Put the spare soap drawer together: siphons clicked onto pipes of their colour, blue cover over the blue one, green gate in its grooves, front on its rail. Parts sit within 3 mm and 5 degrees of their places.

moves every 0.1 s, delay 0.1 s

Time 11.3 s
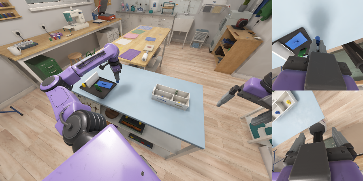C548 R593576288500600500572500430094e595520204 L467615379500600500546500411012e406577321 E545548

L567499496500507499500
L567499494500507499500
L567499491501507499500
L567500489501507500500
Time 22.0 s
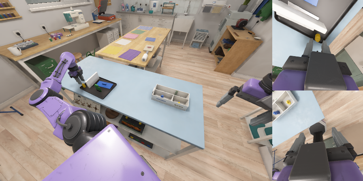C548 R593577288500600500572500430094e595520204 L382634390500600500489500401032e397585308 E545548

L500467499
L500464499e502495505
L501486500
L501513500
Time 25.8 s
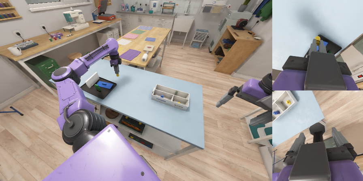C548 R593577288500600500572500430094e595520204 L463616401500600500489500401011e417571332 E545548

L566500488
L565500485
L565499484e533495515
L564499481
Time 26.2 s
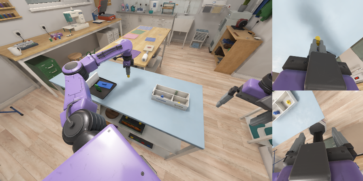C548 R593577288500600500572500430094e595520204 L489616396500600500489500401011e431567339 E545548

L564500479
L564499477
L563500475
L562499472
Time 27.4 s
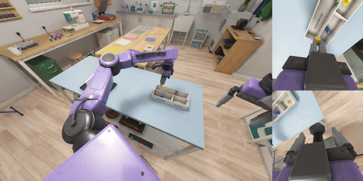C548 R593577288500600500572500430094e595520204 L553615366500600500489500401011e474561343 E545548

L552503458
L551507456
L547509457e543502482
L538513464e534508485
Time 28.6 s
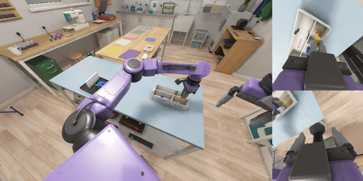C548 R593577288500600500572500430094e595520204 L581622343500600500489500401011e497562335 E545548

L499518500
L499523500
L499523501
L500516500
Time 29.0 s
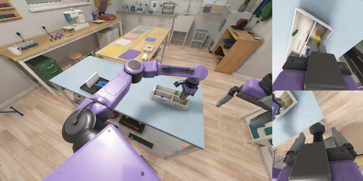C548 R593577288500600500572500430094e595520204 L580628343500600500489500401011e497564335 E545548

hold
L500502500
hold
hold
hold
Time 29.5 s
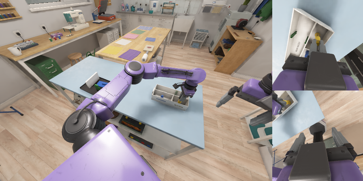C548 R593577288500600500572500430094e595520204 L580631343500600500489500401011e497566335 E545548

L500500500
L500502500
L500504500
L500506500
L500507500
L500507499
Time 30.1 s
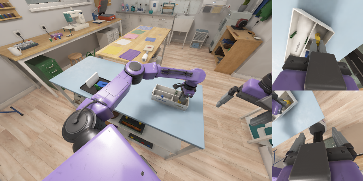C548 R593577288500600500572500430094e595520204 L581632343500600500489500401011e498567335 E545548

L500507499
L500506499e500508501
L500507500e499508501
L500507501e501505500
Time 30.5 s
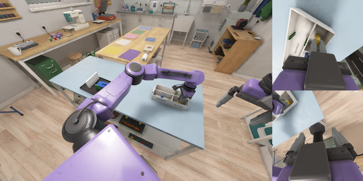C548 R593577288500600500572500430094e595520204 L581635343500600500489500401011e498568335 E545548

L500507500e500504500
L500506500e501504500
L500506499e500503500
L500507500
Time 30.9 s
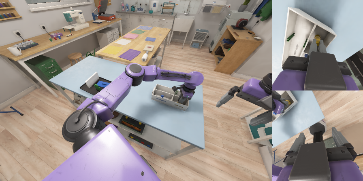C548 R593577288500600500572500430094e595520204 L581637343500600500489500401011e498570335 E545548

L500507500
L500508500
L500511500
L500513500
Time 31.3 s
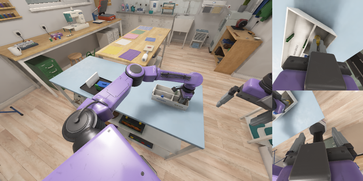C548 R593577288500600500572500430094e596520205 L581638344501600500489500401011e498570336 E545548

L500516500
L500501501
hold
hold
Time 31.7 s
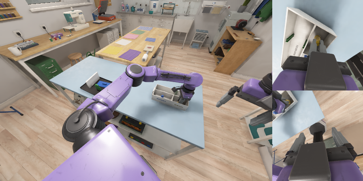C548 R593577288500600500572500430094e596520205 L581638344501600501489501401012e499570336 E545548

hold
hold
hold
L500499500
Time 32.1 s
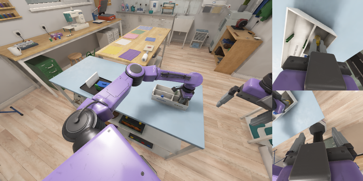C548 R593577288500600500572500430094e595520204 L581638344500600500489500401012e498570336 E545548

L499497500
hold
hold
hold
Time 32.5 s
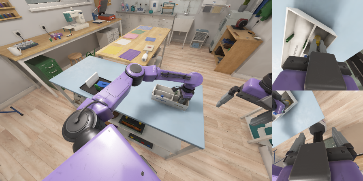C548 R592577288500600500572500430094e595520204 L580638343500600500489500401012e498569335 E545548

L500498500501500500511
hold
hold
hold
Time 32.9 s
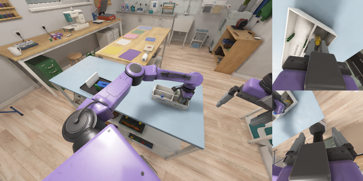C548 R593577288500600500572500430094e595520204 L581637343501600500489500401023e498569335 E545548

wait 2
L497486502
L494472506
L483460516500501500500e482484509
L471459526500501500509
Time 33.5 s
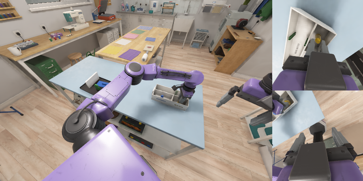C548 R593577288500600500572500430094e595520204 L580633344500600500489501401023e497567336 E545548

L459467536499502500500
L452478542499502500500
L447489544499503501500e454498515
L445495542e452503513
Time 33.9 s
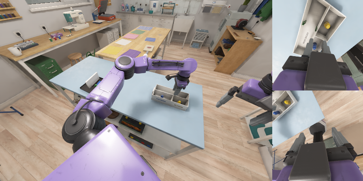C548 R593577288500600500572500430094e595520204 L568622355501600500487500401032e485562341 E545548

L444498541500502501500e451505510
L442499539500502501500e453505508
L440500537500502501500e452505505
L439501534500503501500e452505502
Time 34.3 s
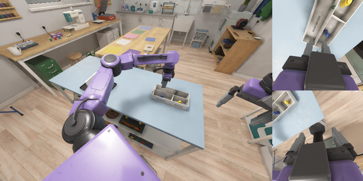C548 R593577288500600500572500430094e595520204 L548620369500600500484500401032e468563345 E545548

L438501532e452506499
L437500531500502500500e454507497
L436500528500502500500
L435500526500503500500
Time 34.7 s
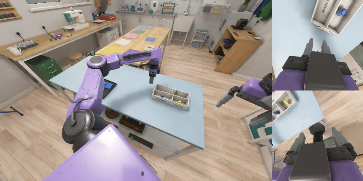C548 R593577288500600500572500430094e595520204 L527620381500600500482500402032e451565345 E545548

L434500523
L434500521500502501500
L433500518500502501500
L433500516500503501500
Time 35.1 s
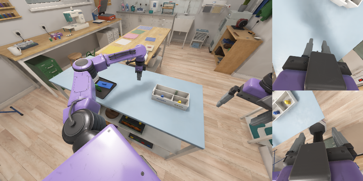C548 R593577288500600500572500430094e595520204 L504620389501600500479500402032e435567341 E545548

L432500514
L431500512500502500500
L431500510500502500500
L431501507500502500500
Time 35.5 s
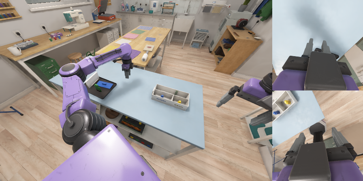C548 R593577288500600500572500430094e595520204 L480620394500600500476500403032e421570334 E545548

L431502505500502501500
L430504503500502501500
L431509501500502501500e474510476
L432514500500502500500e477509476
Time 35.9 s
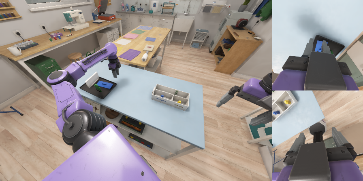C548 R593577288500600500572500430094e595520204 L456621396500600500473500404032e410574326 E545548

L437524498500502500500e479507476
L443531497500502501500
L459536497
L476534498
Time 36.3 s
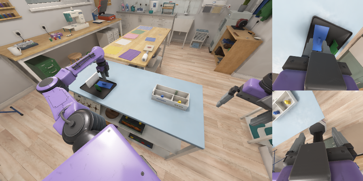C548 R593577288500600500572500430094e595520204 L431630396500600500471500404032e402578317 E545548

L490524499
L497511500
hold
hold
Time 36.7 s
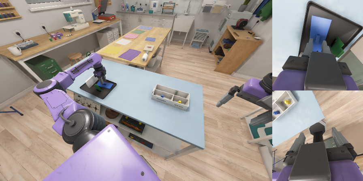C548 R593577288500600500572500430094e595520204 L427637395500600500470500404032e401579316 E545548

hold
L500489500
L500477500
L501465500
L501465499
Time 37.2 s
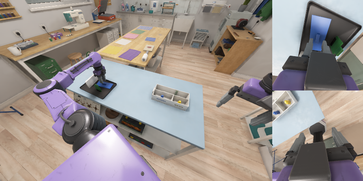C548 R593577288500600500572500430094e595520204 L427634395500600500470500404032e401578315 E545548

L501488499
L500518500
L500539500
L500546500
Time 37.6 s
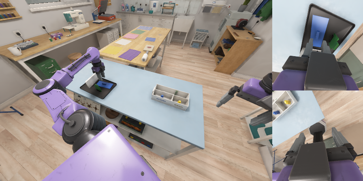C548 R593577288500600500572500430094e595520204 L427629396500600500470500404032e401578316 E545548

L500539500
L500530499
L500517500
hold
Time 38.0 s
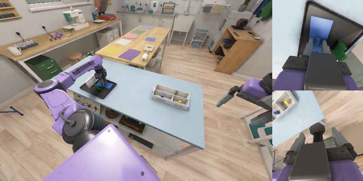C548 R593577288500600500572500430094e595520204 L427644395500600500470499404032e402579316 E545548

L500502500
L500500500500500499468
hold
hold
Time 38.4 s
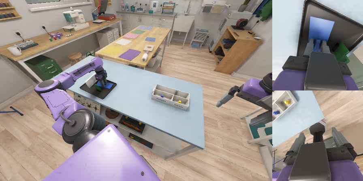C548 R593577288500600500572500430094e595520204 L427645395500600500470500404015e402579316 E545548

hold
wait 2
L500487499
L502473500
L510457500
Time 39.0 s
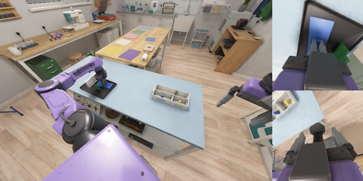C548 R593577288500600500572500430094e595520204 L427643395500600500470500404011e401579316 E545548

L521451501500501500500
L537454501
L549463501500502501500
L558475500
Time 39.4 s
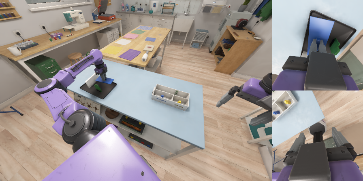C548 R593577288500600500572500430094e595520204 L435627396501600500470500405011e404577319 E545548

L562483498500502500500
L565489496
L565493493
L565496491500502500500
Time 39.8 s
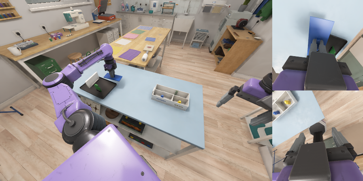C548 R593577288500600500572500430094e595520204 L457621395500600500468500405011e411574327 E545548

L565498489
L564499487500502500500
L564500485500502499500
L563500483500502499500
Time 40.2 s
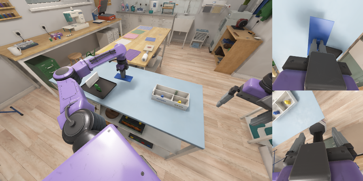C548 R593577288500600500572500430094e595520204 L477620392499600500466500406011e418571332 E545548

L563499481
L562499478500502500500
L561499476
L560500474500502500500
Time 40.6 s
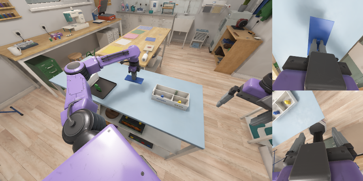C548 R593577288500600500572500430094e595520204 L499620386500600500464500407011e430568339 E545548

L559500473500502499500e538495512
L558500470e538496510
L558501469500502499500e539496508
L556502467e541494506
